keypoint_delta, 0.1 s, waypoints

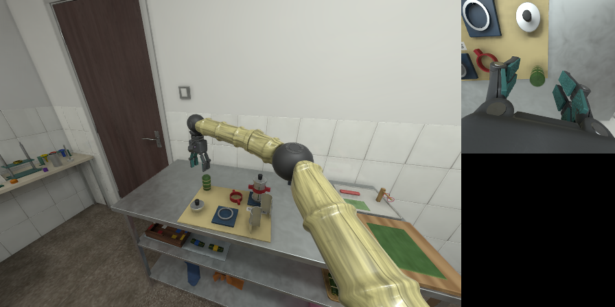R -165 394 737, 0 100 -1, -84 1 55, 74. Base. Camera 593, 0 40 92, 100 0 0

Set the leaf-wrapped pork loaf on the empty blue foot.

R519550549498501499503499506 B500500500
